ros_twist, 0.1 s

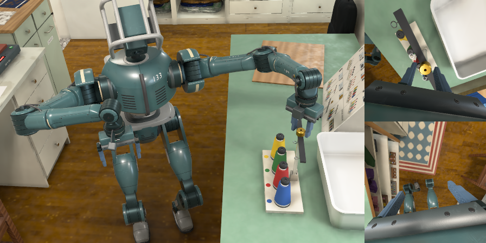R 392 -140 209, 0 0 -100, 0 -100 0, 110. L 514 469 259, -1 1 -100, 88 47 0, 43. Base. Camera 1421 -133 1168, -76 16 -63, 26 96 -7

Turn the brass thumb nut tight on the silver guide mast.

right_twist: {linear: {x: 0.000, y: 0.000, z: 0.000}, angular: {x: 0.00, y: 0.00, z: 0.00}}
right_gripper: {position: 0.110}
left_twist: {linear: {x: 0.000, y: 0.000, z: 0.000}, angular: {x: 0.03, y: -0.02, z: 2.12}}
left_gripper: {position: 0.043}
cmd_vel: {linear: {x: 0.000, y: 0.000}, angular: {z: 0.00}}
